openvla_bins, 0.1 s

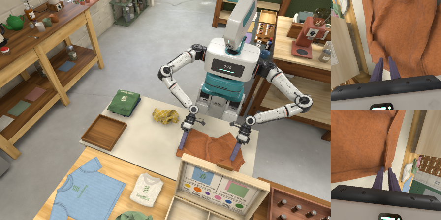R 102 242 1347, -31 95 6, -26 -3 -96, 16. L 415 300 1292, -35 92 16, 28 -6 96, 20. Base. Camera 2018, 0 -64 -76

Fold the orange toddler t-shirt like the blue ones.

130 122 129 130 128 128 31 130 122 128 128 128 128 39 128 128 128
